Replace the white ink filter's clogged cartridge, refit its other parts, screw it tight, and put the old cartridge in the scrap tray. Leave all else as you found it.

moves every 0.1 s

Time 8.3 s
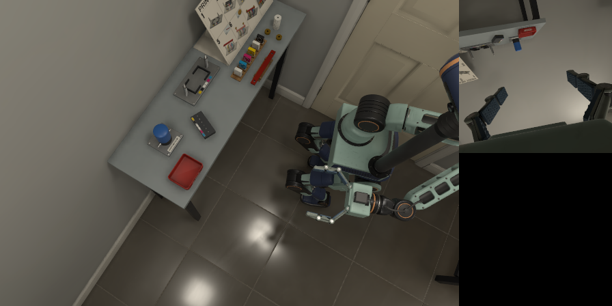C572 R563754297403507522478502403138e702732331

hold
R500500503500502499500
R499500507499504498500
R498500512499507496500
R497500518498511494500
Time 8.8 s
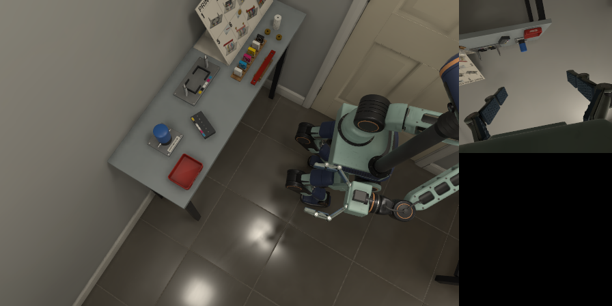C572 R563754301405511530470502405138e700728330

R497501521497513493500
R497501523497514492500
R497501522497514493500
R496501521497513494500
R497500518497511495500
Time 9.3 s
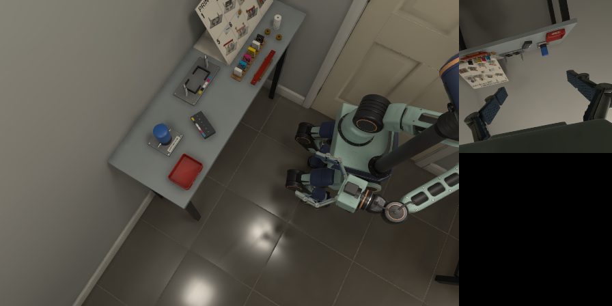C572 R561755313418525551448502415138e690718325

R499500515497509495500
R499500511498507497500
R499500508498505498500
R499500505499503499500
hold
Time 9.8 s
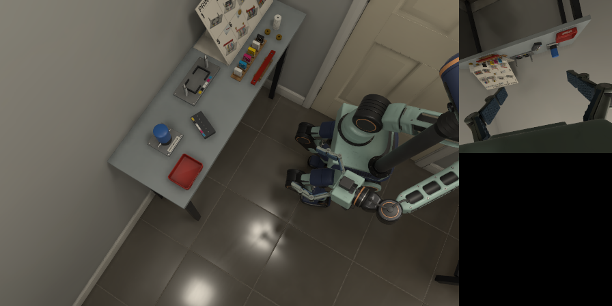C572 R560755318424531558440502420138e685713323

hold
R500500499500500500500
hold
B501501500
B503505500
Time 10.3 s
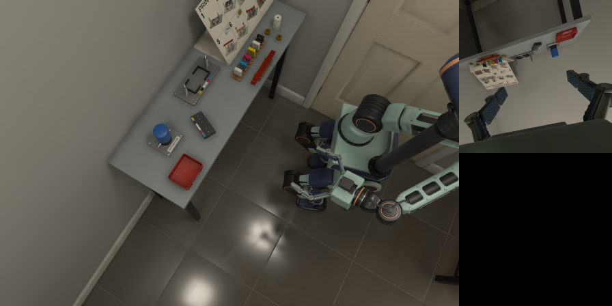C572 R560755317424531558440502420138e685713323

R500500500 B507511500
B510517500
B514521500
B516525500
B518529500
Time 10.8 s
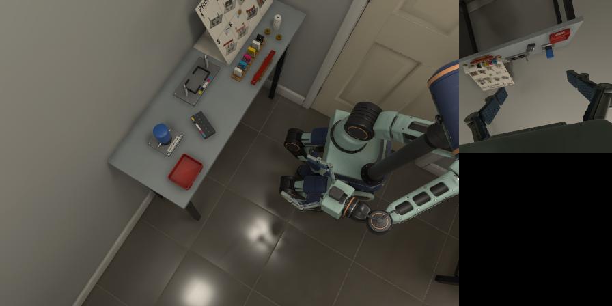C572 R551755309424531558440502420138e677713316

B520532500
B522534500
B523536500
B523536500
B523536499
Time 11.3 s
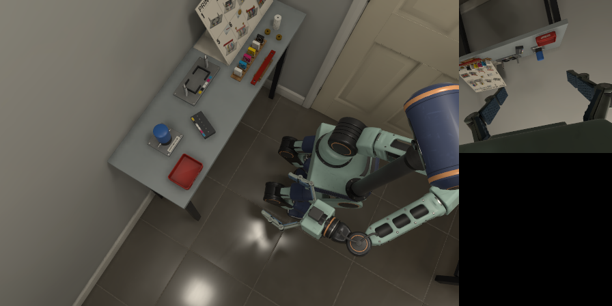C572 R534755294424531558440502420138e660713301

B523536499
B522534500
B520531500
B518528500
B515525500
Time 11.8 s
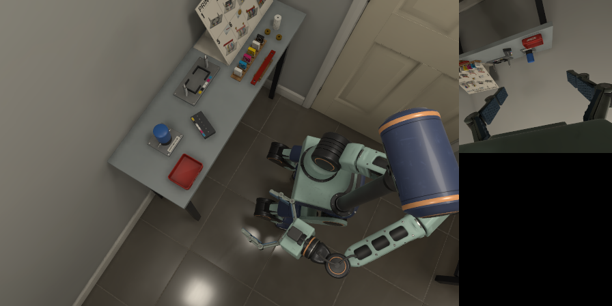C572 R519755280425531558440502420138e644713287

B512520500
B510515500
B507509500
B503504500
hold
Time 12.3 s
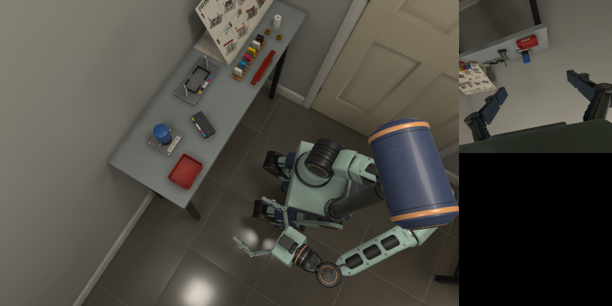C572 R513755276425531558440502420138e638713281

hold
hold
hold
hold
Re503506497
Re506512495
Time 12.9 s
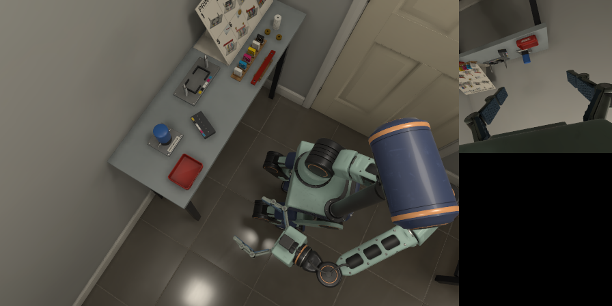C572 R514755276425531558440502420138e639714281

hold
hold
hold
hold
R500488499500501503500
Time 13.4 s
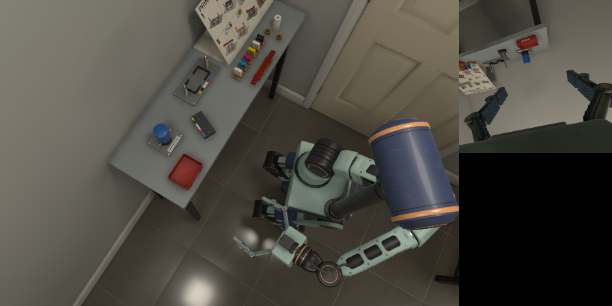C572 R514754276424531558439501420138e640716280

R499474497500501506500
R499459495500501510500e505507499
R499448494500502512500e505510496
R500440491500501514500e504510495
R500436490500501516500e502510493
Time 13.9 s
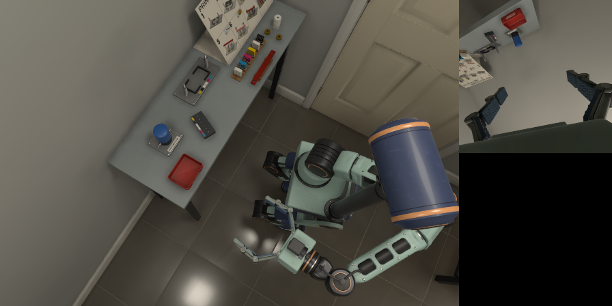C572 R513728272421516559439488422138e641719279

R501435490500501516500e500509492
R502434489500500516500e498507491
R504436489499499516500e497506492
R505436488499499516500e495504491
R506436488499498515500e494503491
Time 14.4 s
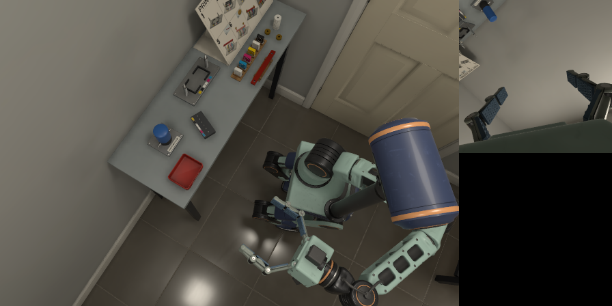C572 R516693267420495559445470422138e640721276

R507435488499498515500
R510435489498497515500
R510436489497496515500e492487502
R513435491497495515500e492481508
R514437493496495514500e491479511
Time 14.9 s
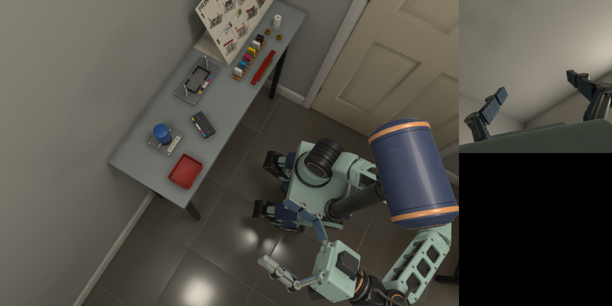C572 R522659262420478555460453422138e635716275

R518436496494494514500e492481511
R519437501493493514500e494486508
R524440508491491512500e499490510
R526445514489489510500
R528450518488486508500
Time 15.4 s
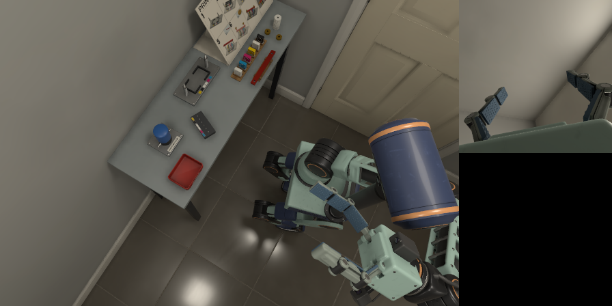C572 R534627266417470547483433428138e633707282

R526458519487482505500
R525466518487479503500
R524472518488478501500
R522480519488478499500
R521485521487478498500
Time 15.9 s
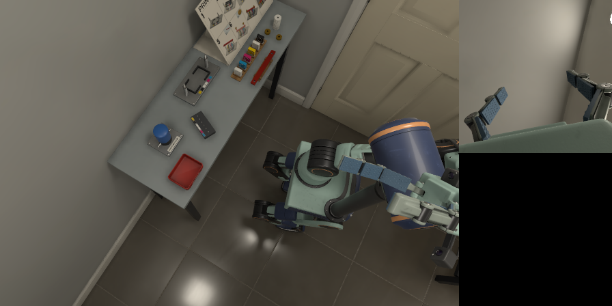C572 R546612276404477518510417445138e638699307

R519490528485479496500
R515495536483481494500
R504501547480487493500
R494507555476493491500
R482515556472497489500
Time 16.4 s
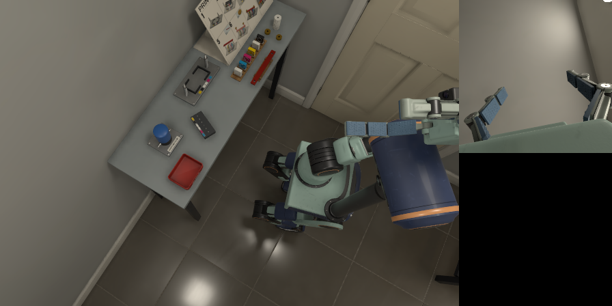C572 R549612300400491498509402484138e640697332

R473522551469499487500
R469526544468501487500
R468528536470503487500
R472525526475503489500
R477521520479503491500
